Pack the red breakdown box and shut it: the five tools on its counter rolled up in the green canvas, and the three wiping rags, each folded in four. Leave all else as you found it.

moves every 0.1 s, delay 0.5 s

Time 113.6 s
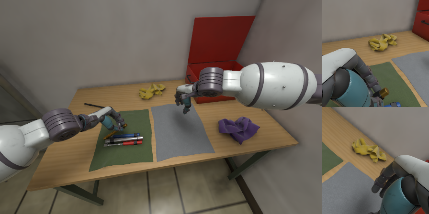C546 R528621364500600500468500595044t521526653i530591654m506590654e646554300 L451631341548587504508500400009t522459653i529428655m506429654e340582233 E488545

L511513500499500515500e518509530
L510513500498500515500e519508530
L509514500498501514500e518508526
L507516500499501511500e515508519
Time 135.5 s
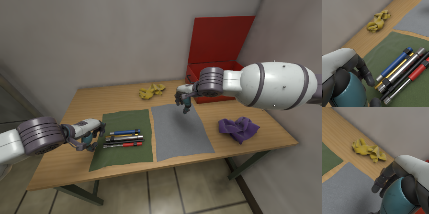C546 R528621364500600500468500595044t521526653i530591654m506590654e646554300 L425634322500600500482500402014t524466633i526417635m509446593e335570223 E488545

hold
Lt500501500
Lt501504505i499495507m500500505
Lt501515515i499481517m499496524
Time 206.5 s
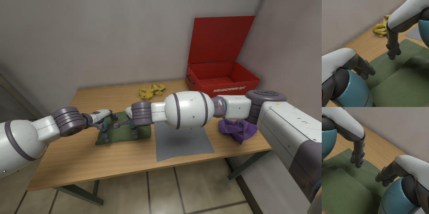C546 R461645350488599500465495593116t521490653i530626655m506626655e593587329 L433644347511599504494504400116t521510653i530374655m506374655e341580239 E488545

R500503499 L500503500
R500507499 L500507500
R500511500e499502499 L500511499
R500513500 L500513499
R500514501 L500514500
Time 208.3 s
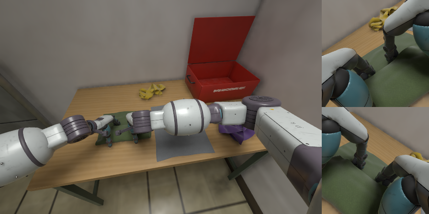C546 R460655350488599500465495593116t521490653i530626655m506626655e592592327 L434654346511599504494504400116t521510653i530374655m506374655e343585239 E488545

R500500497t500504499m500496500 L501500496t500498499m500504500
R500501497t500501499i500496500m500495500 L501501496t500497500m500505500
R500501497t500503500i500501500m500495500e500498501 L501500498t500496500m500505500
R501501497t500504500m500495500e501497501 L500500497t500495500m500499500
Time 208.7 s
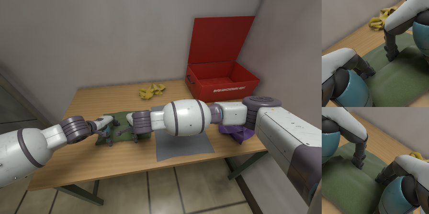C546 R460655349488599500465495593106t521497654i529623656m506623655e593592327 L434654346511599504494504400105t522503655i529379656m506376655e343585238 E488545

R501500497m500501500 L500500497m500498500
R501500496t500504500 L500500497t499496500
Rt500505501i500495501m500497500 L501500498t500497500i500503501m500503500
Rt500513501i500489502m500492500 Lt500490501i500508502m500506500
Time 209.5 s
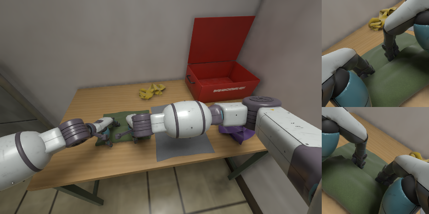C546 R460655346488599501465494593097t522503653i529623655m506618655e593592327 L434654343511599505494505400101t522497653i530372654m506380654e342585236 E488545

Rt499502500 Lt500481498i500514500m501510499
Lt498516499i501502498m500500501
Lt497519500
Lt497520499i501505498m500499500
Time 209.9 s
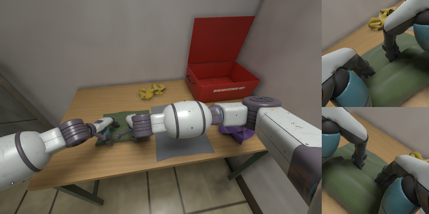C546 R460655346488599501465494593089t522507654i530618655m506615655e593592327 L434654343511599504494505400086t522489654i529380656m505384655e342585236 E488545

Lt499509500i500506499
Lt500501500i500506499
Lt500496500i500505500
Lt500495500
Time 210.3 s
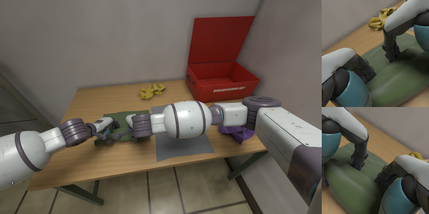C546 R460655346488599502465494593090t522505654i530618655m506614655e593592327 L434654343511599504495505400075t523483653i529385655m506389654e342585237 E488545

Lt500495500i500505501
Lt500495500
Rt500503500m500498500 Lt500498500i500502501m500497500
R500500499498500500500t500499500i500500499m500501500 L500499499498500499500t500502501i500498501m500493500
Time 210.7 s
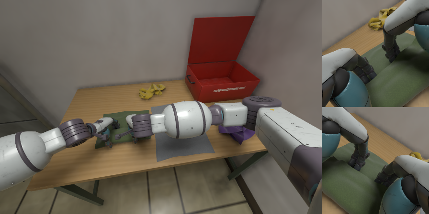C546 R460655346488599502465494593090t522505654i530617655m506614655e593592327 L434654343511599505494505400092t521501653i530388653m506389654e342585236 E488545

R500499498497500500500t500494500i500501500m500503500 L500499498497500499500t500498501i500502501m500498500
R501499497t500489500i500505500m500507500 L500499497497500500500t500502500i500499501m500497500
R501500495498500499500m500508500 L501500495t500506500i500495501m500495500
R501500494m500505500 L501500494t500508500i500493501m500494500
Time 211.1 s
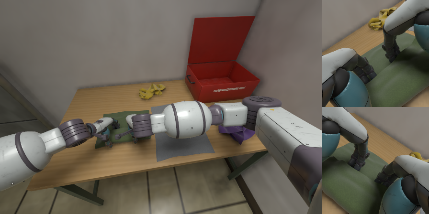C546 R460655346488599501465494593090t522505654i530617655m506614655e593592327 L434654343511599505495505400090t521498653i530387654m506388654e342585236 E488545

R500499494 L501500494i500494500e498496499
R500500494i500499500 L501500495m500498500
R501500494i500498500m500499500 L501500495
R501500494 L501501494i500501500
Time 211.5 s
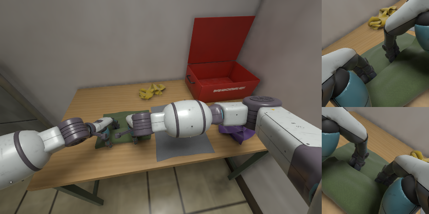C546 R460654345488599499465497593100t522499654i530620655m506618655e593592327 L434653342512599502495503400093t521499653i530385655m506384654e342584236 E488545

R501500494i501497501 L500500494
R500500495 L501500494i500502500
R501501495i500497501 L501500494
R501501494i500497500 L501500494i500502500
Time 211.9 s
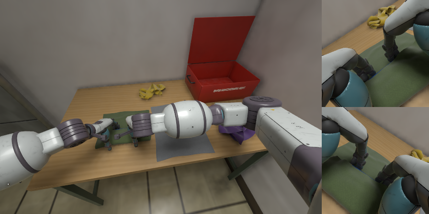C546 R461654343489599498465498594109t522494654i530624654m506623655e593592327 L435653340511599502495502400108t521507653i530377655m505378654e341583236 E488545

R501501494i500497500 L501500495
R501500494 L501500495
R501500495e501498501 L501500495
R501500495 L501500495
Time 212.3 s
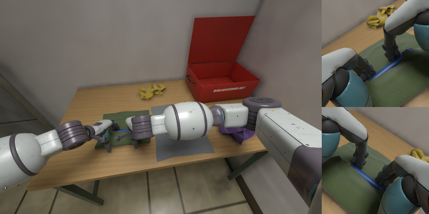C546 R461654341489599498465498594108t522494654i530623655m506622655e593593327 L435653338511599502495502400109t521507653i530377655m505378654e341583235 E488545

hold
hold
hold
hold
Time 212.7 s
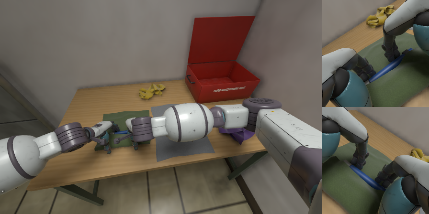C546 R461654339489599498465498594108t522494654i530622654m506622655e593594326 L435653336511599501495502400108t521507653i530378654m505378654e340583233 E488545

hold
Li500502500
hold
hold
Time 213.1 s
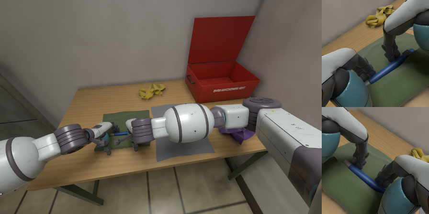C546 R462654337489599498465498594108t522494654i530622654m506622655e593593326 L435653334511599501495502400108t521507653i530378654m505378654e340583233 E488545

R500501500501500501500t500499500 L500500500i500502500m500501500
R500501501502500501500t500503500m500496500 L500501501502500500500t500496500m500504500
R500501502 L500501502i500501500m500505500
R499501503502500500500i500499500m500496500 L499501502t500496499m500505500
R499501503t500502499m500496500 L499500503501500500500t500496499m500504500
R499500503500500500500t500503500i500501500m500495500 L499500503t500495500m500504500
R500499504498500500500t500503500i500501500m500495500 L499499504499500500500t500497501i500504501m500501500
R500498504497500499500t500504500m500495500 L499499504497500500500t500492501i500508501m500503500
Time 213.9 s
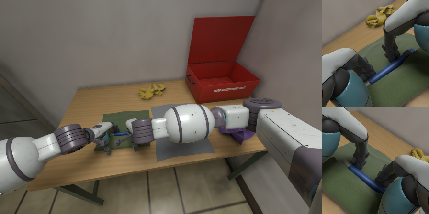C546 R462654338488599499465497594107t522494654i530621655m506621655e594594326 L435653335511599502495503400106t521506654i530379654m505379654e340583232 E488545

R500498504495500499500m500497500 L500498504495500499500t500496500i500504500m500503500
R499497504494500499500t499504500m500497500 L500497504493500499500i500504500m500505500
R499497505493500499500t499504500 L499496505493500499500t500501500i500499500m500501500
R499497504492500499500t499504500m500497500 L499497505493500499500t500494500i500504500m500502500
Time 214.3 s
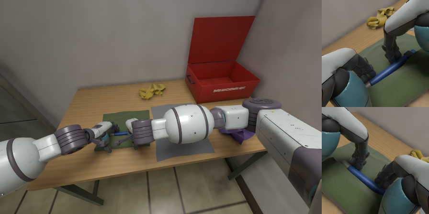C546 R461655339488599501465495593099t522498653i530620655m506615655e593594326 L435653336512599504495505400097t521499653i530379654m506385654e340583232 E488545

R500497505492500499500t500504500e498491505 L499497504492500499500t500488500i500508500m500504500
R500497504493500499500t500504500m500500499 L500497504492500499500t500498500i500502500m500503500
R499497505493500499500t500504500 L499497505493500499500t500498500i500499500m500504500
R499498505494500499500t500504500m500501500 L499498505494500499500t500499500i500502500m500501500e502494511
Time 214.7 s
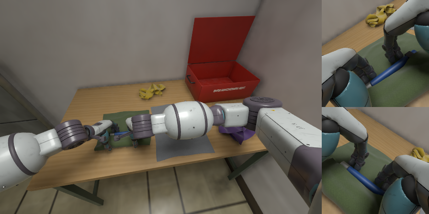C546 R461654340489599494465501594094t522501653i530621655m506611655e593592327 L435653337512599498495498400087t521495653i530385655m506389654e341582235 E488545

R499498505495500499500t500505500 L499498504495500499500t500492500i500506500m500502500
R500499504496500499500 L499499504496500499500t501486499i500510500m500504499
R500500503t500504500 L500500502t501482498i500512500m500506499
R500500501499500500500t500504500 Lt500503500i500499500m500502500
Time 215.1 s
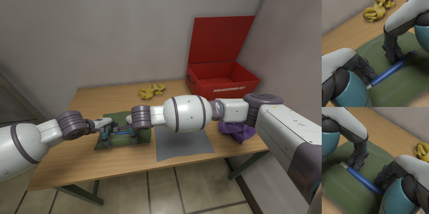C546 R461652341491598484465512593090t522505653i530621655m506609655e593589329 L435651338514598487495488401079t521490653i530389655m506392654e342581240 E488545

Rt500504500 Li500503500m500501501
Rt500504500 L500500500t499510501
Rt500499500 Lt499504500i500505500
Rt500504500i500496501m500498500 Lt500501500
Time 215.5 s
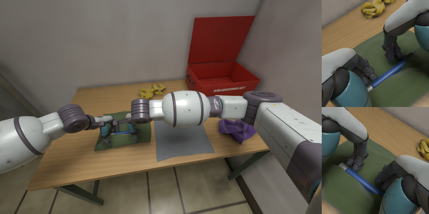C546 R461652343492597477465519592087t522508653i530621655m506610654e591588330 L434651339515597480494481402069t522483653i530393655m506395654e343580244 E488545

Rt499501500i500498500 Lt500499500
Rt499504500i500496500m500495500 Li501503500
Ri500494499m500495500
Ri500491500m500495500
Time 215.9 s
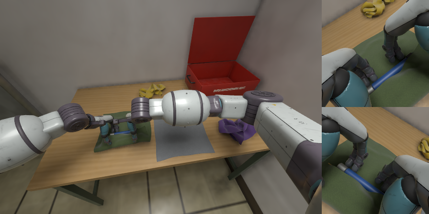C546 R461652343492597476465520591085t522510653i530621655m506610654e591588330 L434651340515597480494480402068t521486653i530396655m506398654e343579244 E488545

Ri500490500m499500500
Ri500494500m500501500
Ri500495500
Rt500503500i500498500m500498500 Li500501499
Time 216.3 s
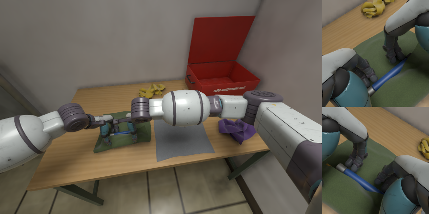C546 R461652343492597476465520591082t522510653i530618655m506607654e591588330 L434651340515597480494480402068t521487653i530398655m506398655e343579244 E488545

Rt500506500i500497500m500497500
Ri500497500
Rt500506500i500496500m500497500 Li499500500
Rt500506500
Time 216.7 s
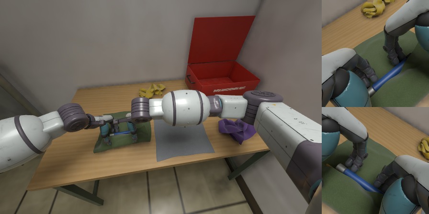C546 R461652343492597476465520591076t521510653i530607655m506606655e591588330 L434651340515597480494480402067t521486653i530399655m506398655e343579244 E488545

Rt500506500
Rm500497499 Li500500501m500499500
R500501500501500500500t500505500m500498499 Lt500503500i500496501m500497500
R500501499502500500500t500503500i500498500m500499500 L500499501t500500499i500498501m500499500
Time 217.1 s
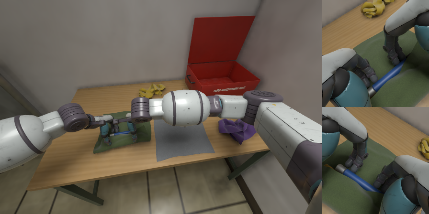C546 R461651343492597476465520591073t522512653i530606655m506604655e591588330 L434651340515597480494480402067t521486653i530399654m506398655e343579244 E488545

R500501498503500501500t500497500i500503500m500504500 Lt500503500i500496500m500497500
R500502498504500501500t500498500i500499500m500502500 L500499500t500501500i500500499m500499500
R501503498505500501500t500497500i500503500m500504500 L500499498t500504500i500497499m500496500
R501503498507500501500i500501500m500501500 L501499497t500502500i501500500m500499500
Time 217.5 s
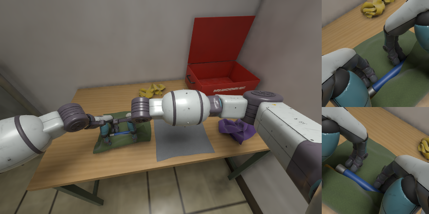C546 R461651343492597476465520591072t522512653i530605655m506604655e591588330 L434651340515597480494480402067t521486653i529399654m506398655e343580244 E488545

R501504497508500501500t499497500i500505500m500503500 L501500496501500500500t500503500i500496500m500497500
R500504496508500501500i500503500m500501500 L501501496502500500500t500501500i500500501m500499500
R500504496507500501500t499497500i500506500m500504500e501503498 L500501495505500501500t500503500i500497500m500497500
R500503495506500501500i500501500m500502500 L500502495506500501500t500502500i500500499m500499500
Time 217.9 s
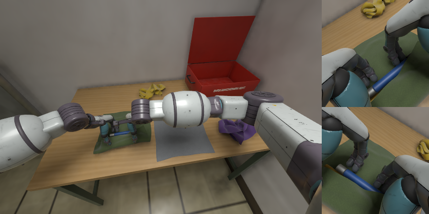C546 R461652343491597479465517592076t522509653i530606655m506606654e592588329 L435650340515597480494480402073t521489653i530395655m506395655e343579244 E488545

R500502495505500501500t499497500i500503500m500504500 L500504494508500502500t500503500i500496500m500497500
R500503495505500501500t500498500i500501500m500502500 L501506494509500502500t500506500i500494500m500494500
R500503496505500501500t500498500i500504500m500505500 L501505495509500501500t500509500i500489500m500491500
R501502496t501496500i500507500m500507500 L501505497508500501500t500510500i500489500m500490500
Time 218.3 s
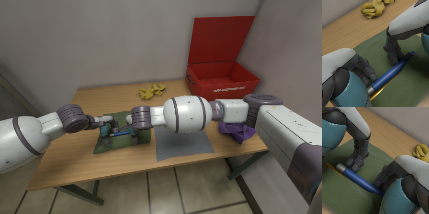C546 R461653342490599489465507593085t522504653i530610655m506609654e593590328 L435650339515597481494482402078t521491653i530392655m506392655e342579243 E488545

R500501498502500500500t500495500i500509500m500508500 L500505498507500501500t500508500i500493500
R500501500 L501505498506501501500i500498500
Rt500498500i500501500 Lt500501500i500501500
Ri500498500 L500501500502500500500
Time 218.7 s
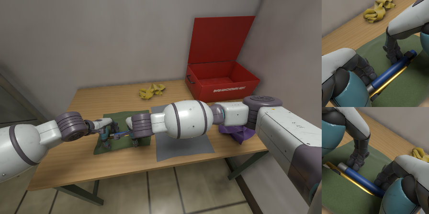C546 R461654340489599496465500594092t521501653i530614655m506613654e593592327 L435652337513599491495492400086t521495653i530388655m506389655e341581238 E488545

L500501500t501499500
Ri500499500 L500501500t501499500
Lt501499500
hold
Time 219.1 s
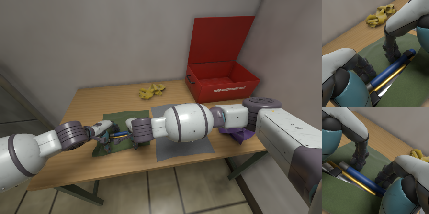C546 R461655340488599500465496594106t521496653i530624655m506621655e593593326 L435653336512599501494502400107t521506653i530378655m506379655e340583234 E488545

Rt500502500 Lt501499500i500501500
R500500501 L500500501t500498500
R500500502t500506501i500497501m500498500 L500500502t500494501i500503501m500502500
R500500503t500502500i500498500 L499500503t500498500i500502500
